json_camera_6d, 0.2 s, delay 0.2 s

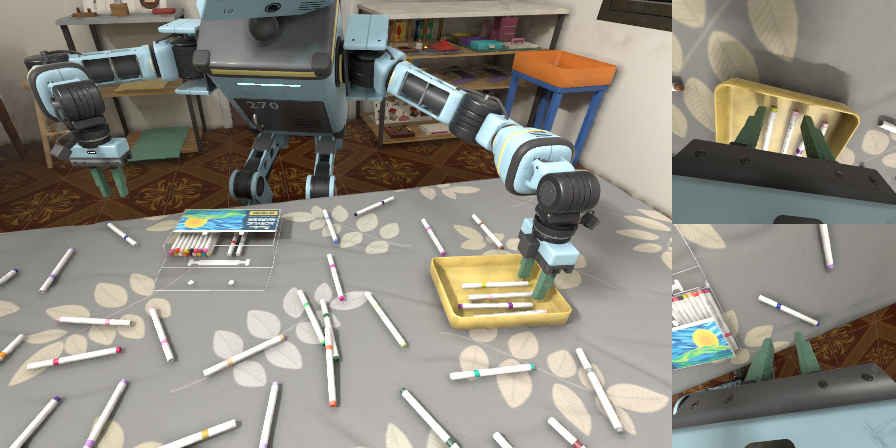R -511 -77 882, 1 82 57, -100 -1 2, 30. L 390 117 762, 1 82 57, 6 57 -82, 50. Base. Camera 993, 0 -82 -57
{"right": {"position": [-0.511, -0.077, 0.882], "rotation": [-0.020, 0.572, -0.820, -1.000, -0.006, 0.021], "gripper": 0.030}, "left": {"position": [0.390, 0.117, 0.762], "rotation": [0.998, -0.041, 0.050, 0.065, 0.571, -0.818], "gripper": 0.050}, "base": [0.000, 0.000, 0.000]}

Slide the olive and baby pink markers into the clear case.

{"right": {"position": [-0.511, -0.077, 0.883], "rotation": [-0.020, 0.573, -0.820, -1.000, -0.006, 0.021], "gripper": 0.030}, "left": {"position": [0.390, 0.124, 0.767], "rotation": [0.998, -0.041, 0.050, 0.064, 0.570, -0.819], "gripper": 0.050}, "base": [0.000, 0.000, 0.000]}
